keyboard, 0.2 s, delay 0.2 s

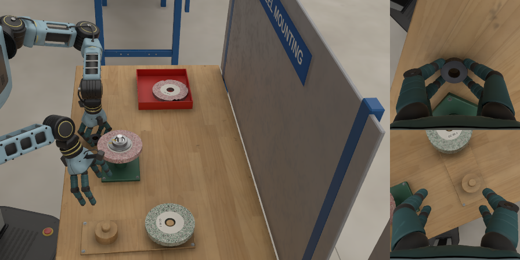R -211 1053 957, 42 90 -12, -27 0 -96, 98, tips 19 -57 131, 19 57 131, -19 57 131, -19 -57 131. L -276 1185 1317, 0 100 0, 76 0 65, 31, tips 19 22 131, 19 -25 131, -19 -25 131, -19 21 130. Base. Camera 1199, 5 65 76, 100 -8 0

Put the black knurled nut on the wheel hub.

R> x1 L> d5 r45 s6 q6 x15 thumb 0 1 0 index 0 -2 1 middle 0 -1 0 ring 0 1 0
